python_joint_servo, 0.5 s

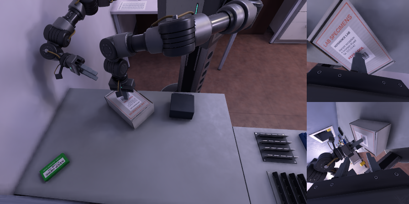R joints 95 19 -122 48 -19 83 -25, 634 -118 203, -39 80 -46, 1 -50 -87, 50. L joints 100 -3 -113 70 -70 17 20, 576 21 99, 0 0 -100, 58 -81 0, 0. Torso joints 710. Base. Camera 778 459 701, -37 -43 -82, -70 71 -5
right.servo_j([1.654, 0.340, -2.131, 0.842, -0.332, 1.449, -0.435])
right.gripper.move(0.050)
left.servo_j([1.742, -0.053, -1.981, 1.228, -1.225, 0.297, 0.351])
left.gripper.move(0.000)
torso.move(0.710)
base.move(0.000, 0.000, 0.000)

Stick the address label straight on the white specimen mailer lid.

right.servo_j([1.651, 0.337, -2.133, 0.833, -0.330, 1.455, -0.436])
left.servo_j([1.731, -0.106, -1.987, 1.161, -1.228, 0.313, 0.341])
